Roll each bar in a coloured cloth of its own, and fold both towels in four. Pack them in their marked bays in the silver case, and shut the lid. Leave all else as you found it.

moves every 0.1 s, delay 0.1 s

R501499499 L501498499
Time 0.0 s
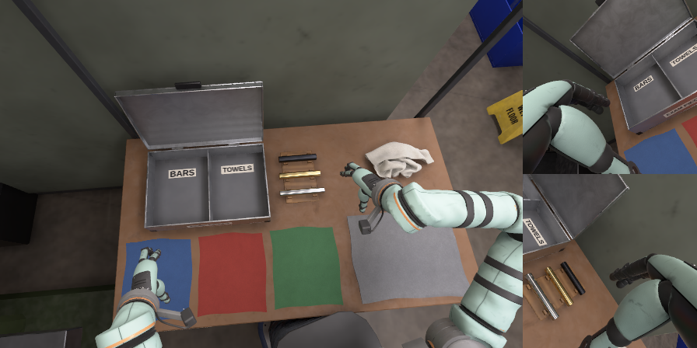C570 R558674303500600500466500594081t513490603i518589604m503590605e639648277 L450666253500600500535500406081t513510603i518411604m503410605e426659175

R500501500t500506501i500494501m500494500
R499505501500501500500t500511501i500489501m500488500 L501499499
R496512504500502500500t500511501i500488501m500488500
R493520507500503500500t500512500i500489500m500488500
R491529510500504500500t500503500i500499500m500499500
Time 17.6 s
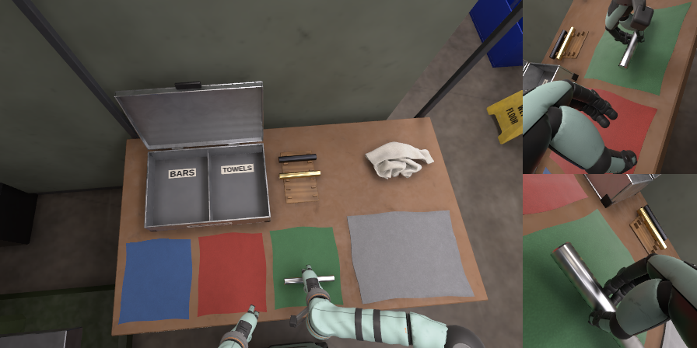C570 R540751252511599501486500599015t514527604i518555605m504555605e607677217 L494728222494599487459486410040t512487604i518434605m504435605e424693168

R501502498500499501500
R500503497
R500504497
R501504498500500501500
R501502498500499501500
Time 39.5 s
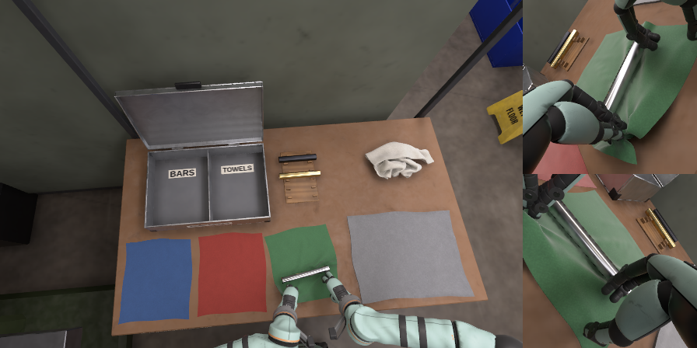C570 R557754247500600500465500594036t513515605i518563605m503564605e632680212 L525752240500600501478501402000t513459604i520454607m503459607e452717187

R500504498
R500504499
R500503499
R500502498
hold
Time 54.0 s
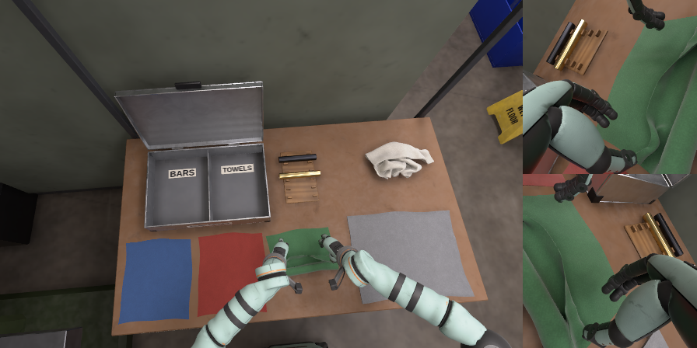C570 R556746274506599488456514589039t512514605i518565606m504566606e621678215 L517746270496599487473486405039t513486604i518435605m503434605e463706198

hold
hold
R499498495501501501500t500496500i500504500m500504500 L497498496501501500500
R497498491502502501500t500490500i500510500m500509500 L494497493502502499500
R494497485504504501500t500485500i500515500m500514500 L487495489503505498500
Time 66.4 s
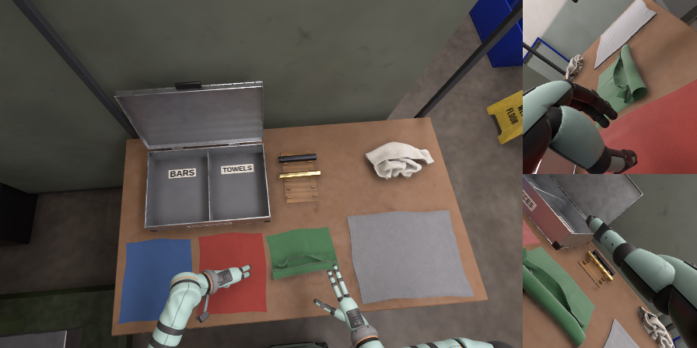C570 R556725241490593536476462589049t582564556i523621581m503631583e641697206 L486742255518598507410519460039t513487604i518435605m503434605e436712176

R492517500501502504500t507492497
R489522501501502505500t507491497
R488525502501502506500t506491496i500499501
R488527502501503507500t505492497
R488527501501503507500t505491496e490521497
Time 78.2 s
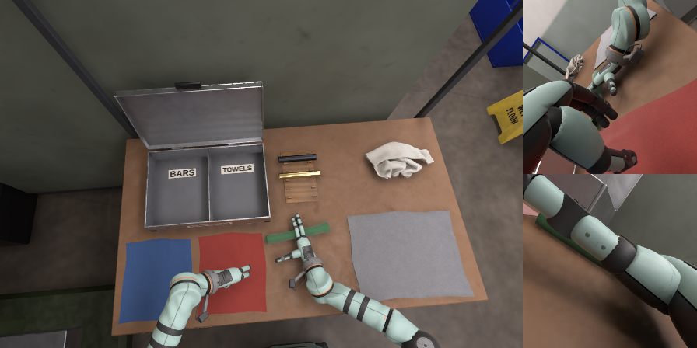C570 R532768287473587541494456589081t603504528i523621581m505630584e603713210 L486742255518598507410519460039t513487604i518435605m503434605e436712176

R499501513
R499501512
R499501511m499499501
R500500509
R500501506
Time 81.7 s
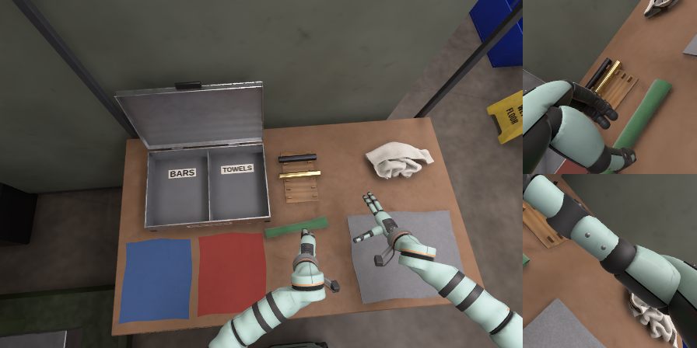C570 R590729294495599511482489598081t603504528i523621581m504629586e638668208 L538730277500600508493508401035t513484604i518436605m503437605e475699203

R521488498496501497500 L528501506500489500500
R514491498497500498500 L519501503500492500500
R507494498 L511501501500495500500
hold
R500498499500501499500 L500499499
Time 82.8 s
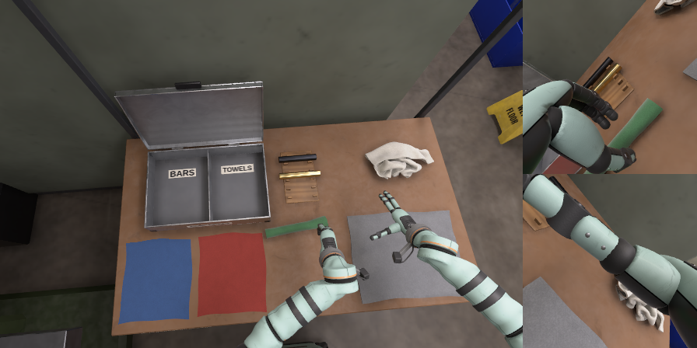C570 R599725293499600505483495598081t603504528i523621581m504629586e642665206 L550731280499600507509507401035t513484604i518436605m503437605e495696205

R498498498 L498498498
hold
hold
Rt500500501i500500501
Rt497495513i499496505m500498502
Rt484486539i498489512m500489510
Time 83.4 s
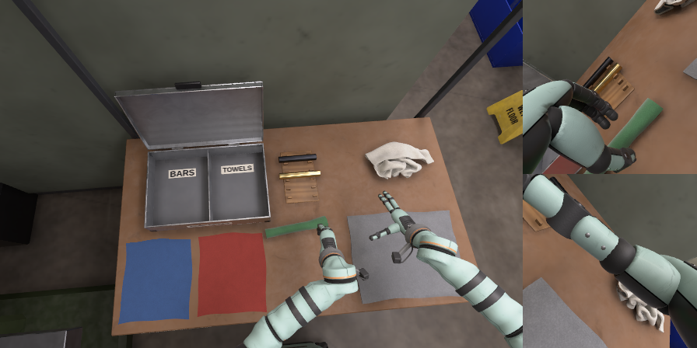C570 R599724293499600505482495598081t603504528i523621581m504629586e641665206 L550731280499600507509507401035t513484604i518436605m503437605e495696205

Rt462483556i496476519m500479515
Rt438487558i496477517m500468516
Rt425497541i497481512m500471511
Rt444503521i499489505
hold
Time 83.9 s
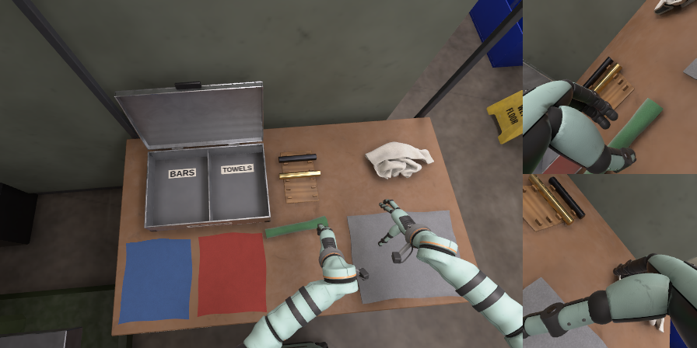C570 R599724293499600505482495598081t546484597i518596602m504598604e641665206 L550731280499600507509507401035t513484604i518436605m503437605e495696205

hold
Rt495501500
B506501500
B515502500
B526503500
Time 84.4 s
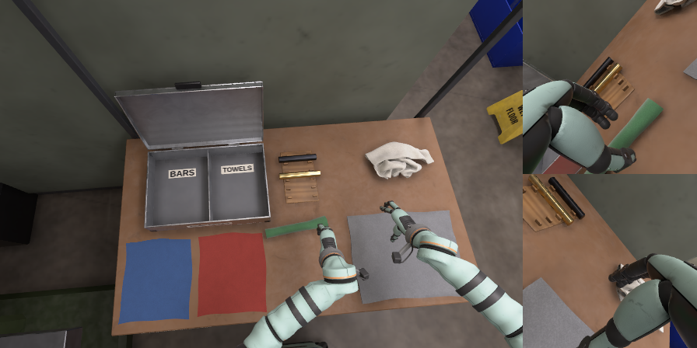C570 R599724293499600505483495598081t513490603i518587605m504590605e641665207 L550730280499600507509507401035t513484604i518436605m503437605e495696206

B536505501
B543506501
B549507501
B554507501
B555507500
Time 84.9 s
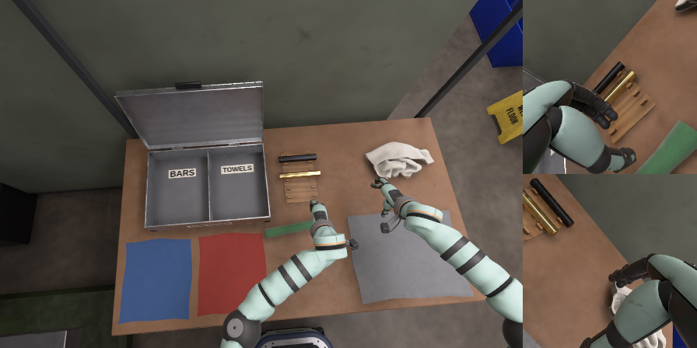C570 R593725315499600505482495598081t513489603i518587605m504590605e636666228 L545731302499600507509507401035t513484604i518436605m503437605e490696226

B553507500
B550507501
B545506501
B538505500
B528504500
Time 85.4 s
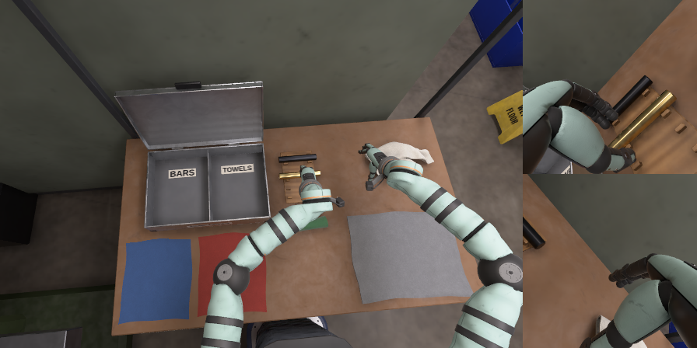C570 R587725343499600505482495598081t513489603i518587605m504590605e630665255 L538731330499600507509507401035t513484604i518436605m503437605e484696254

B518503500
hold
hold
hold
hold
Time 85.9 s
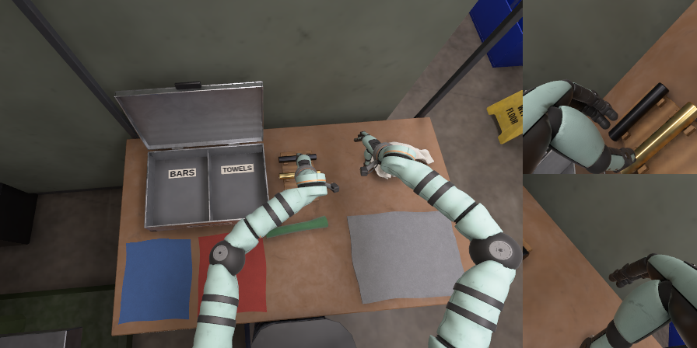C570 R585724351499600505482495598081t513489603i518588605m504590605e629665263 L536731337499600507510507401035t513484604i518436605m503437605e481696262

hold
hold
hold
hold
hold
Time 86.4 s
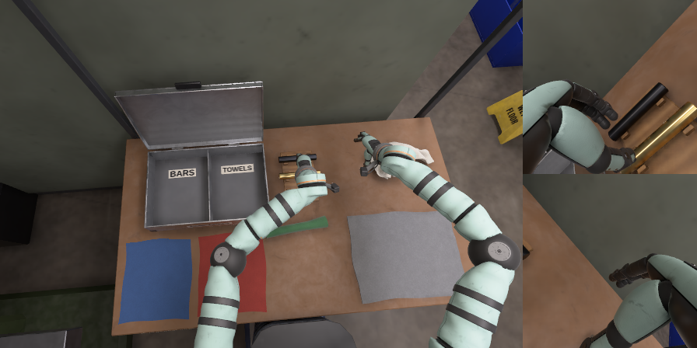C570 R585725351499600505482495598081t513489603i518588605m504590605e628665264 L536731338499600507510507401035t513484604i518436605m503437605e482696262

hold
hold
hold
hold
hold
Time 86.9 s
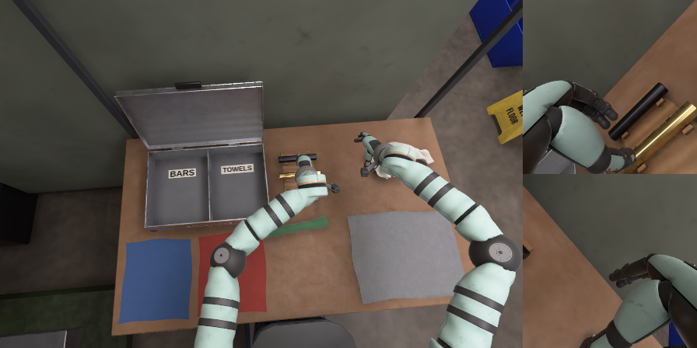C570 R585725351499600505482495598081t513489603i518588605m504590605e628665264 L536731337499600507510507401035t513484604i518436605m503437605e482696262

hold
hold
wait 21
L499501499
L499505501
L500512503499500500500
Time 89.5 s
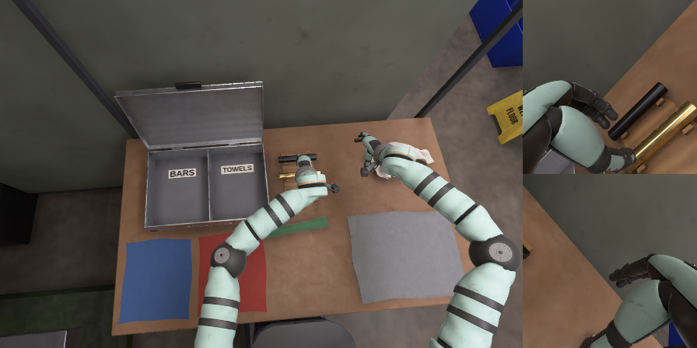C570 R585724351499600505482495598081t513489603i518588605m504590605e628665264 L536732338499600507510507401035t513484604i518436605m503437605e482696262

L500518504498500499500
L500523506
L500526507499500499500
L500522504499501500500
L499516501499501500500
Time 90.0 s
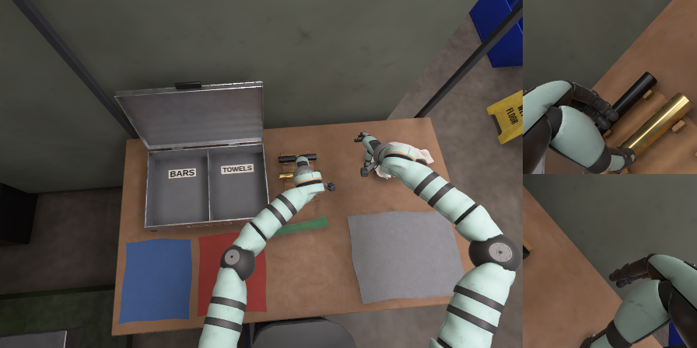C570 R585724351499600505482495598081t513489603i518588605m504590605e628665264 L537744341500600503509504401035t513484604i518436605m503437605e488699261

L499512500
L499510498
L498510498
L499510498
L499508498499500500500
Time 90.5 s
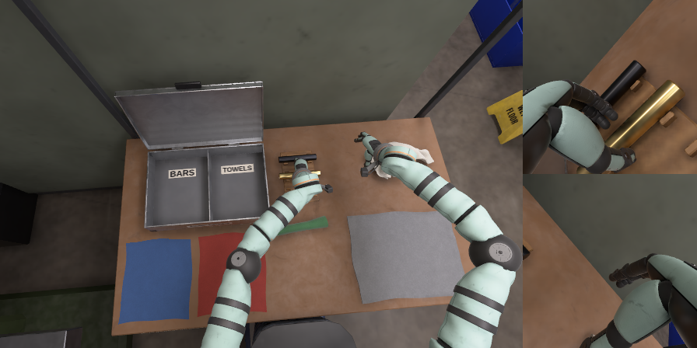C570 R585724351499600505482495598081t513489603i518588605m504590605e628665264 L537751342500600503509503400035t513484604i518436605m503437605e491701259

L499505498
L499503498
L499502497
hold
hold
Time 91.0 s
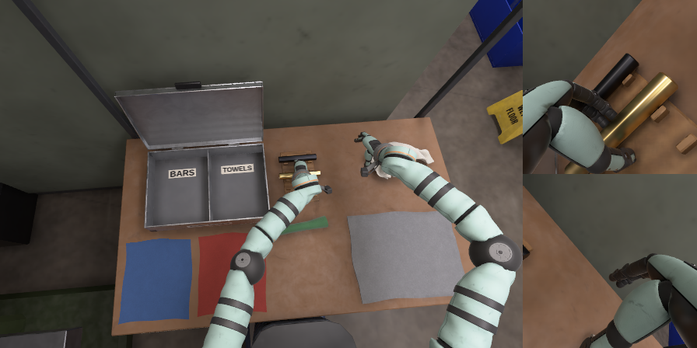C570 R585724351499600505482495598081t513489603i518588605m504590605e628665264 L537755342500600502509502400035t513484604i518436605m503437605e494702258

Lt500501500
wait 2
Lt500496500i500504500m500505500
hold
Li500504500
Lt500496500i500504500m500505500
L498498498i500504500m500505500
Lt500496500i500504500m501500500
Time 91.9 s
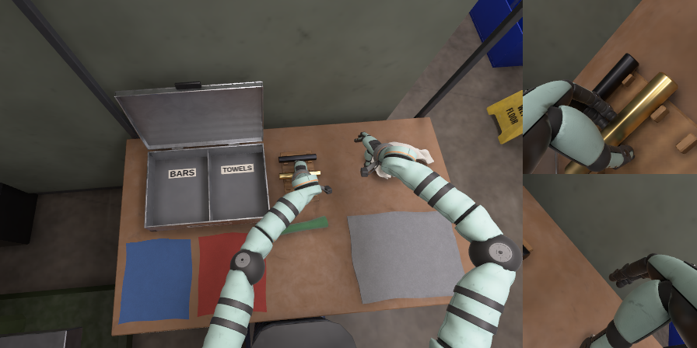C570 R585724351499600505482495598081t513489603i518588605m504590605e628665264 L537755342500600502509502400027t513481604i518441605m503442605e494702258

Lt500496500i500504500m500499500
Lt500496500i500504500
Lt500496500i500499500
Lt500496500i500499500
Lt500497499i500504499m500502499
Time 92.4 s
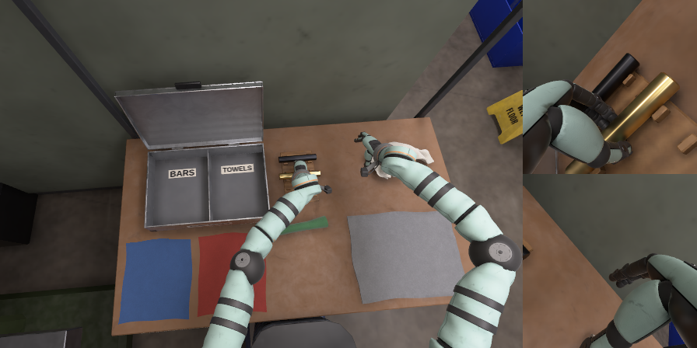C570 R585724351499600505482495598081t513489603i518588605m504590605e628665264 L537755342500600502509502400021t513477604i518444606m503442605e494702259

Lt501489496i500512497m500505498
Lt502481493i499517495m500508498
Lt502478492i499517494m500508498
Lt502478492
hold
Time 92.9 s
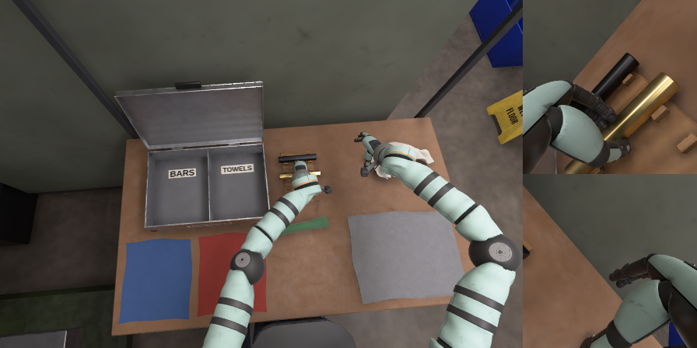C570 R585725351499600505482495598081t513489603i518588605m504590605e628665264 L537755342500600502509502400017t513475604i518446605m503445605e494702258

Li499516494
hold
hold
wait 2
L498497497
hold
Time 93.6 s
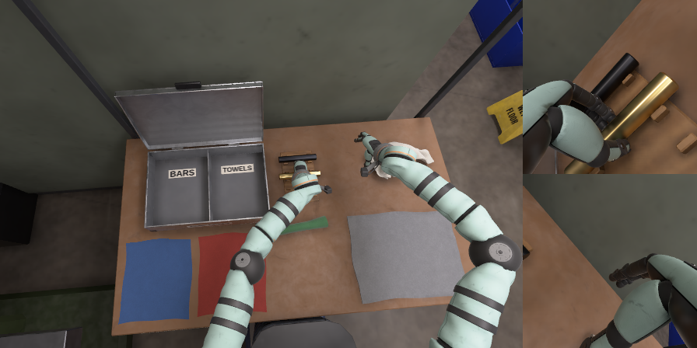C570 R585724351499600505482495598081t513489603i518588605m504590605e628665264 L537755342500600502509502400016t513474604i517446605m503445605e494702258

hold
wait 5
Rt500509502i500495501m500495500 L498496497
Rt500515502i500490501m500489500 L498494497
Rt500516501i500489500m500488500 L499490498
Rt500512500m500488500 L499486498
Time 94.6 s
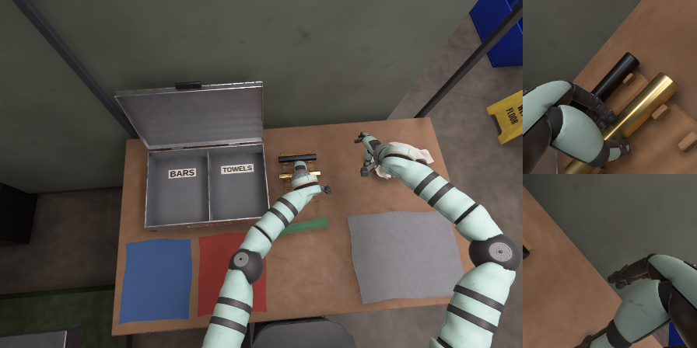C570 R585725351499600505482495598075t513496605i518583606m504585605e628665264 L537755342500600502509502400016t513474604i517446605m503445605e492703259

Rt500509500i500493499m500488500 L498484497
Rt500505500i500490500m500488500 L498481496
R498498498t500506500i500495500m500495500 L499479496
R497499499i500495500m500495500 L498477495
R496500501500501500500t500501500i500499500m500499500 L497471491e489490504
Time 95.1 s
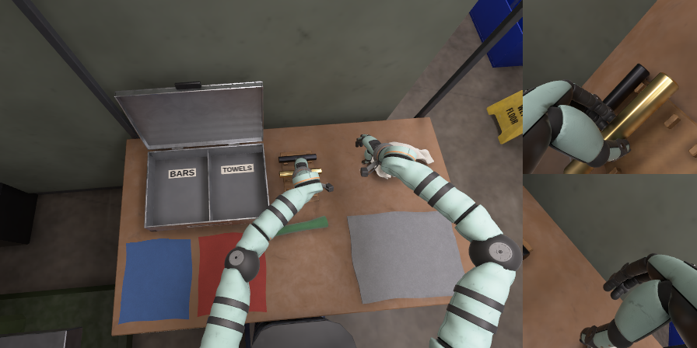C570 R585725351499600505482495598045t513510605i518569605m504568605e628665264 L537748342500600502509502400016t513474604i517446605m503445605e490700260

R494500502t500505499i500496499m500497499 L497467488e487489505
R492500502t500500499i500499500m500499500 L496465487e487490504
R491501502501501500500t500504500i500496500m500497500 L494467487e487492503
R484502502501502500500t500498500i500500501m499500500 L486476485e480497502
R477503502 L478485483e472503500
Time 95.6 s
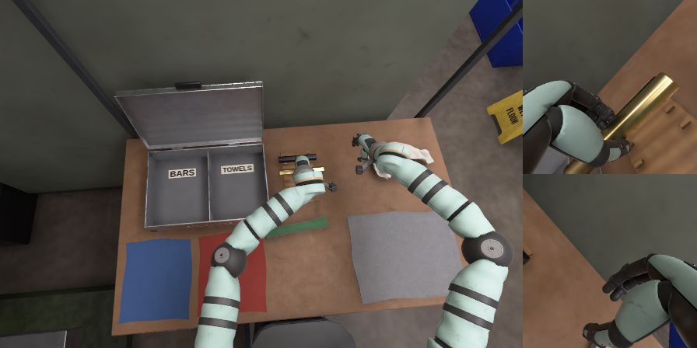C570 R582726353499600505484495598039t513514604i518566605m504566605e625666265 L535732337500600502509502400016t513474604i517446605m503445605e481696262

R472504502500502499500t500498500i500501500m500501500 L472492481e468507498
R470505501500502499500 L469495481e467508496
R470504501501502500500 L469496481e467507494
R470504501501502500500 L470496480e468506492
R470505501500502500500 L470496480e469505491
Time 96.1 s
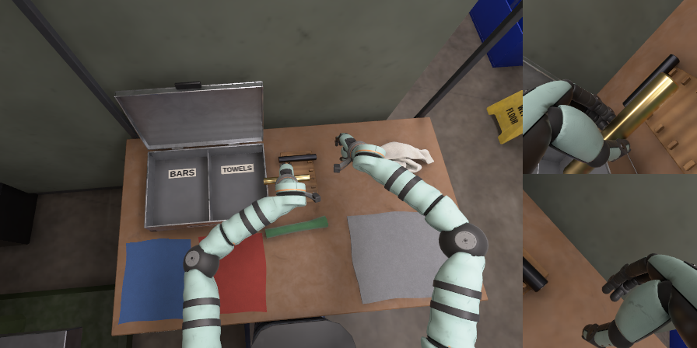C570 R567729355500600505487495599040t513513604i518566605m504566605e613668270 L521729328500600503509503400016t513474604i517446605m503445605e462700260

R471505501 L469496481e469503490
R471506501501502500500 L469497482e470503489
R470506501 L470497482e472502487
R469508500 L470497484e473501486
R470510500 L470496486t501478491e474500486
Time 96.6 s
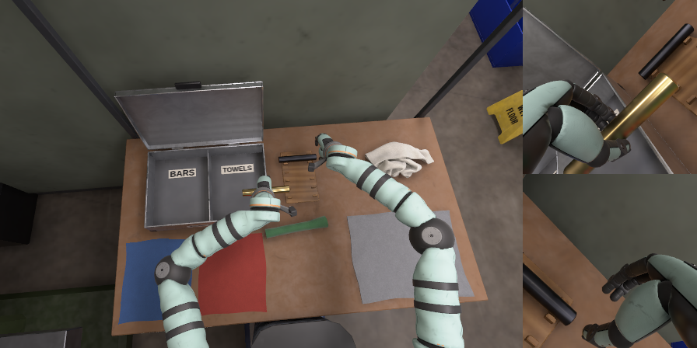C570 R552733356500600505490495599040t513513604i518566605m504566605e598672273 L506728319500600503509503400016t513474604i517446605m503445605e444702254

R473510500 L474498488e478501488
R477508500 L478498491e482500489
R485506499 L485497494
R492502498 L492497495
R497500498 L497496496
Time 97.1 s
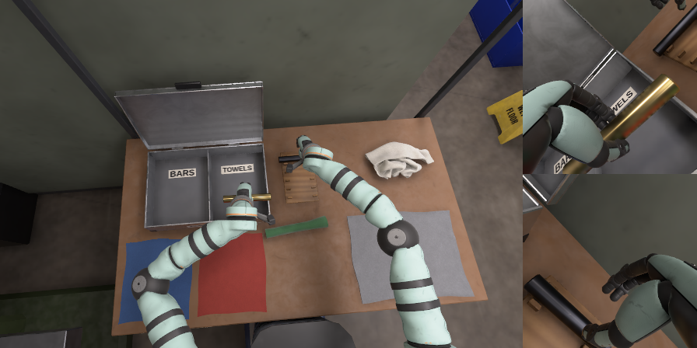C570 R537739358500600505490495599040t513513604i518566605m504566605e583679274 L491728313500600502509502400016t512474604i517446605m503445605e433702247

L500496498
hold
hold
hold
Lt504480492
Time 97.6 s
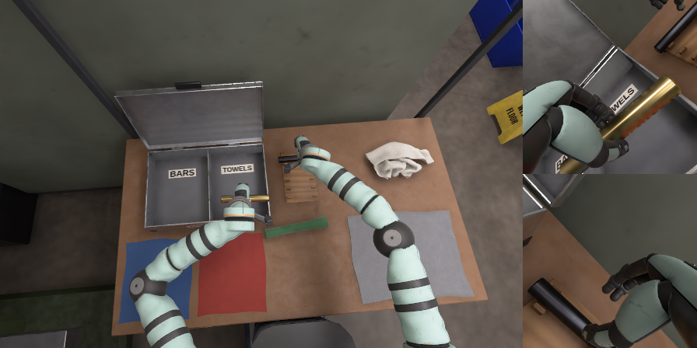C570 R536740358500600505490495599040t513513604i518566605m504566605e582680273 L490728312500600502509502400015t511473603i517446605m503445605e432702246

R502497497 L502497499
R503497497 L503497499
hold
L502496499
hold
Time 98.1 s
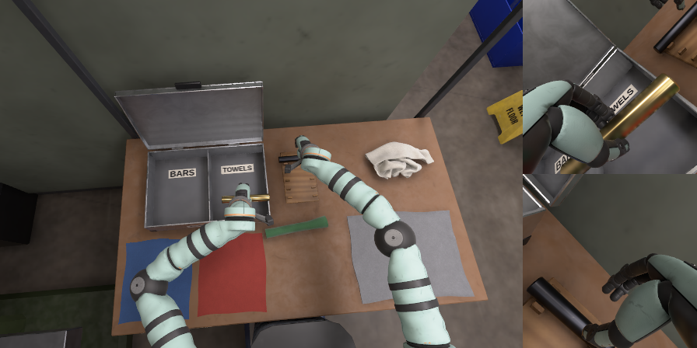C570 R536739358500600505490495599040t513513604i518566605m504566605e582680273 L490728312500600502509502400015t512473604i517446605m503445605e432702246

hold
R501500497
R501504497
R500509498499501500500
R499514498
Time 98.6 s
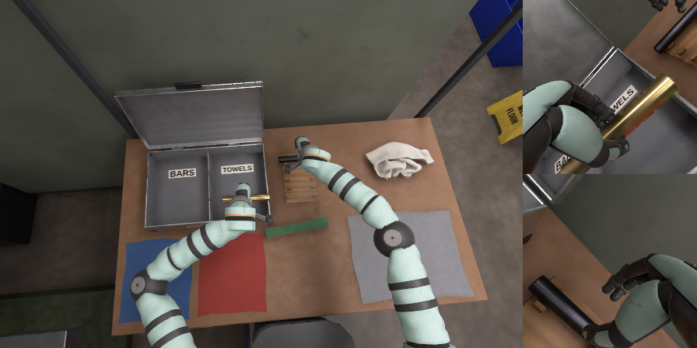C570 R536741358500600505490495599040t513513604i518566605m504566605e582681273 L490728312500600502509502400015t512473604i517446605m503445605e432702246

R499515497499500500500
R500514497
R501512497
R501510497
R501509497
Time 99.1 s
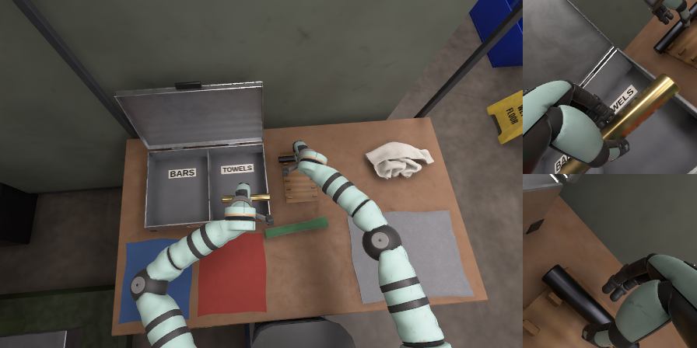C570 R535749358500600503491497600040t513513604i518566605m504566605e578688272 L490728312500600502509502400015t512473604i517446605m503445605e432702246

R501508496
R501507496
R502505497
R502502497
R502500497
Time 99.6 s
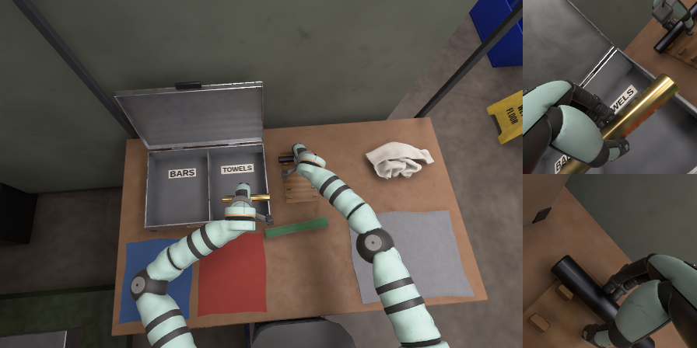C570 R535755358500600503491497600040t513513604i518566605m504566605e575692271 L490728312500600502509502400015t512473604i517446605m503445605e432702246

R501499496
hold
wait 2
Rt500505500i500495500m500495500
hold
Ri500495500m500495500
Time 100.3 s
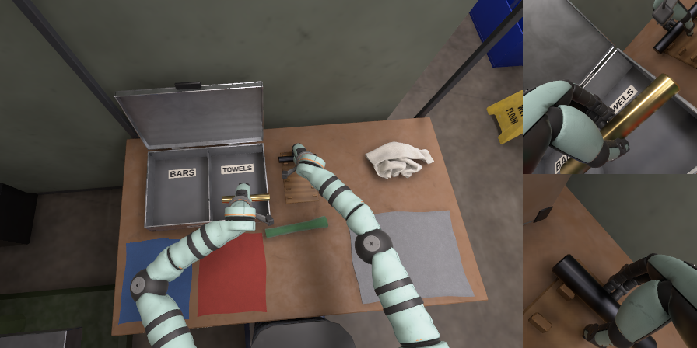C570 R535755358500600503491497600037t512514604i518563605m504564605e574693271 L490728312500600502509502400015t512473604i517446605m503445605e432702246

Rt500504500i500495500m500495500
Rt500504500i500495500m500495500
Rt500504500i500494500m500495500
Rt500505500i500500499m500501500
Rt500505500i500501500
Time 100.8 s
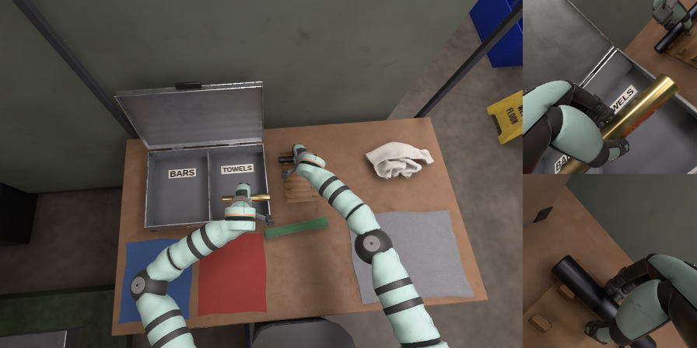C570 R535755358500600503491497600027t512518605i518557606m504558606e574693271 L490728312500600502509502400015t512473604i517446605m503445605e432702246

Rt500505500
Rt500506500
R502499497t500506500
Rt500506500
Rt500506500
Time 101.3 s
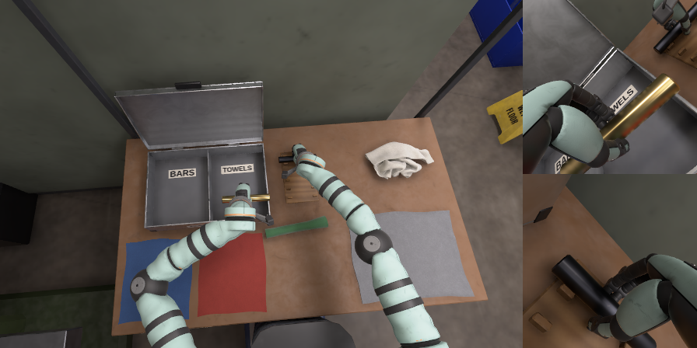C570 R535755358500600503491497600025t512522605i518559606m504560606e574693271 L490728312500600502509502400015t512473604i517446605m503445605e432702246

Rt500507500
Rt500507500 L501497499
Rt501504499i500497500m500499500
Rt501512496i500491498m500496499
Rt502520492i499485496m500493498
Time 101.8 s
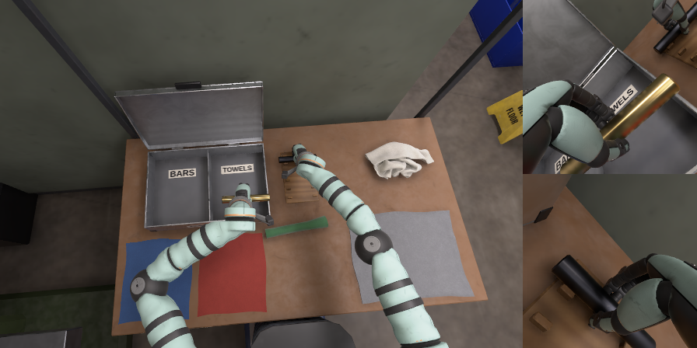C570 R535755358500600503491497600021t512526606i518559606m504560606e574693271 L490728312500600502509502400015t512473604i517446605m503445605e432702246

Rt503526489i499482494m500491497
hold
Rt503525489m500492497
hold
hold
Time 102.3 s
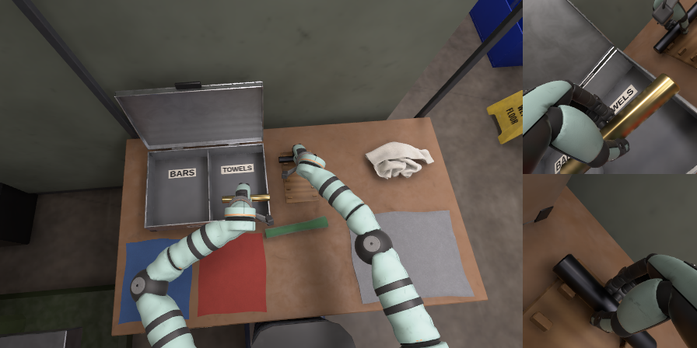C570 R535755358500600503491497600017t512528605i518557605m503558605e574693271 L490728312500600502509502400015t512473604i517446605m503445605e432702246

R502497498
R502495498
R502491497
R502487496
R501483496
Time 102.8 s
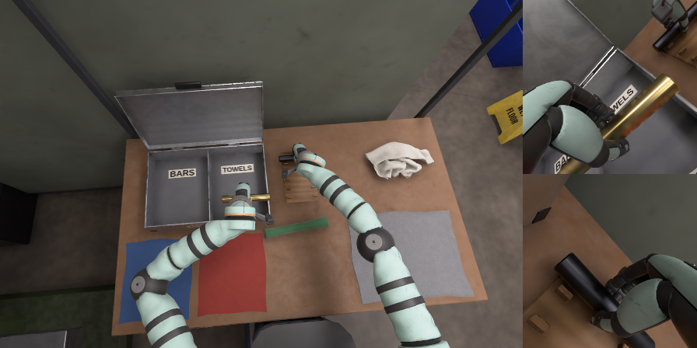C570 R535754358500600503491497600017t512528604i518557605m503558605e575692271 L490729313500600502509502400015t512473604i517446605m503445605e432702246

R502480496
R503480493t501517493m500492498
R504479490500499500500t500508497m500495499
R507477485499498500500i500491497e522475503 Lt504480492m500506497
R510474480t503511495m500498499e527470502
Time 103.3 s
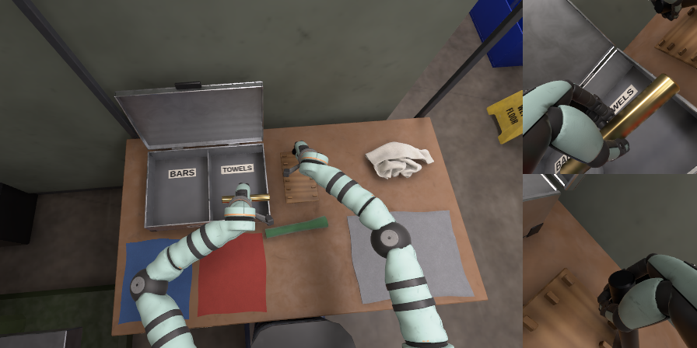C570 R536745356500600504490496599000t512542600i517548603m503551603e582684273 L490728312500600502509502400015t512473604i517446605m503445605e432702246

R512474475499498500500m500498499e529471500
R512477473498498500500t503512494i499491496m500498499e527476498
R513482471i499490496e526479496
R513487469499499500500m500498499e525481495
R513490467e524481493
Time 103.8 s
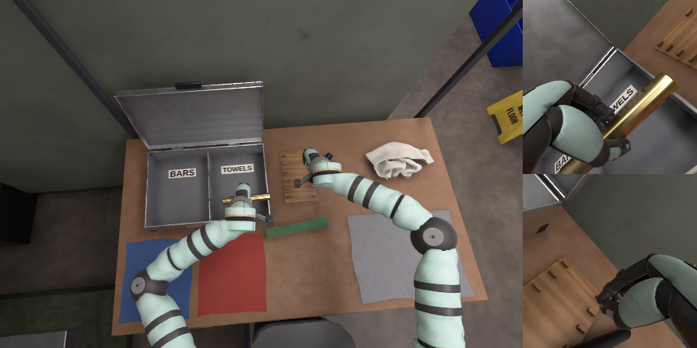C570 R542734342500600503487497599000t512544600i518548603m503549603e598668273 L490728312500600502509502400015t513473604i517446605m503446604e432702246

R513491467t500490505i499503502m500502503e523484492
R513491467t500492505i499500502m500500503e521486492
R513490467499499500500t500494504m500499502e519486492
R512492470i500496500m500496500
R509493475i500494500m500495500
